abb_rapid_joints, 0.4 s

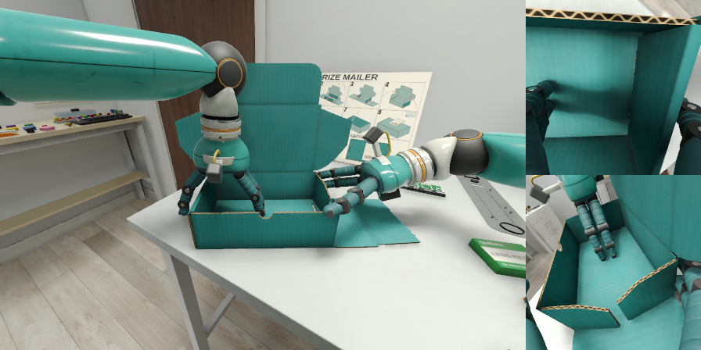R joints 41 49 -40 79 129 -56 21, 498 -121 60, 11 93 -35, 95 -21 -25, 126, tips 0 -96 132, 12 76 146, -12 75 145. L joints 77 27 -67 75 71 -91 -32, 499 57 23, 0 8 -100, 5 100 8, 126, tips 0 73 145, 12 -72 146, -12 -75 146. Torso joints 485. Base. Head -3 27. Camera 198 -4 251, 89 -5 -45, -5 -100 0
T_ROB_R: MoveAbsJ [41.0,49.3,-39.5,79.3,128.9,-56.0,21.1], vmax, fine, tool0;
T_ROB_R: g_MoveTo 126.1;
T_ROB_R: Set_thumb [0.0,-96.0,132.2];
T_ROB_R: Set_index [11.5,76.1,145.8];
T_ROB_R: Set_middle [-11.5,75.1,145.2];
T_ROB_L: MoveAbsJ [76.6,27.0,-67.1,74.8,71.1,-91.2,-31.6], vmax, fine, tool0;
T_ROB_L: g_MoveTo 126.1;
T_ROB_L: Set_thumb [0.0,73.4,145.2];
T_ROB_L: Set_index [11.5,-71.7,146.5];
T_ROB_L: Set_middle [-11.5,-74.6,146.0];
Set_torso [484.9];
Set_base [0.0,0.0,0.0];
Set_head [-3.0,27.0];

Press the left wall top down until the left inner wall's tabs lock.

T_ROB_R: MoveAbsJ [41.6,49.8,-39.8,79.7,129.1,-55.9,23.8], vmax, fine, tool0;
T_ROB_R: Set_thumb [0.0,-95.0,133.2];
T_ROB_R: Set_index [11.5,79.1,144.8];
T_ROB_R: Set_middle [-11.5,70.4,148.1];
T_ROB_L: MoveAbsJ [77.3,24.8,-69.3,72.7,69.4,-92.4,-30.3], vmax, fine, tool0;
T_ROB_L: Set_thumb [0.0,73.0,145.2];
T_ROB_L: Set_index [11.5,-69.6,147.7];
T_ROB_L: Set_middle [-11.5,-69.5,147.1];
Set_torso [483.9];
Set_base [-0.1,0.0,0.0];
